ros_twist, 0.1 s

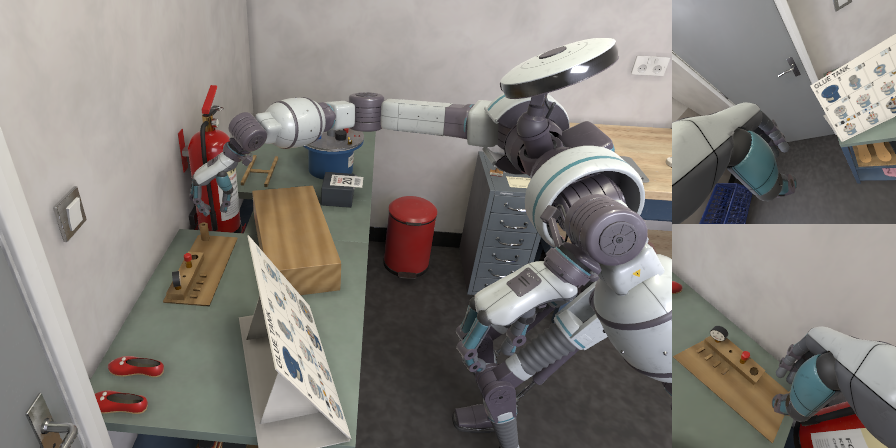R 956 -180 170, -3 1 -100, 100 3 -3, 28, tips 22 34 153, 34 82 155, 9 82 155. L 417 593 383, 0 0 -100, -97 -26 0, 40, tips 21 -27 153, 30 -88 155, 6 -88 154. Base. Camera 721 1152 1006, -8 -83 -56, -100 7 3

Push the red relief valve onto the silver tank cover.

right_twist: {linear: {x: 0.140, y: 0.177, z: -0.074}, angular: {x: -0.03, y: 0.01, z: 0.18}}
right_gripper: {position: 0.029}
right_thumb: {thumb_x: 0.000, thumb_y: 0.000, thumb_z: 0.000}
right_index: {index_x: 0.000, index_y: 0.000, index_z: 0.000}
right_middle: {middle_x: 0.000, middle_y: 0.000, middle_z: 0.000}
left_twist: {linear: {x: 0.000, y: 0.000, z: 0.000}, angular: {x: 0.00, y: 0.00, z: 0.00}}
left_gripper: {position: 0.041}
left_thumb: {thumb_x: 0.000, thumb_y: 0.000, thumb_z: 0.000}
left_index: {index_x: 0.000, index_y: 0.000, index_z: 0.000}
left_middle: {middle_x: 0.000, middle_y: 0.000, middle_z: 0.000}
cmd_vel: {linear: {x: 0.000, y: 0.000}, angular: {z: 0.00}}
